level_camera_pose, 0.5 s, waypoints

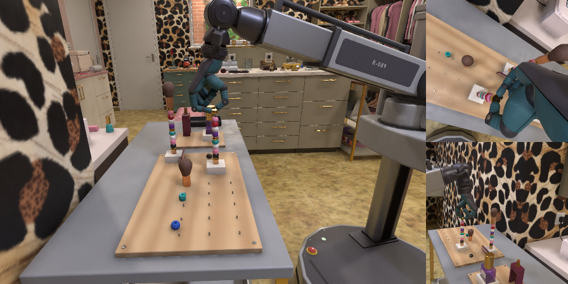R 3 154 620, 43 90 -9, -88 44 19, 0, tips 18 33 105, 19 58 103, 7 33 71, -8 29 65, -18 31 58. Base. Camera 316, -1 35 94, 100 2 0
R501538405543590491412544519000t500500500i500500500m500500500r500500500l500500500 B500500500

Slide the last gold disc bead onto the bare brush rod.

R501541405t500502498i501497499r499500499l501500501
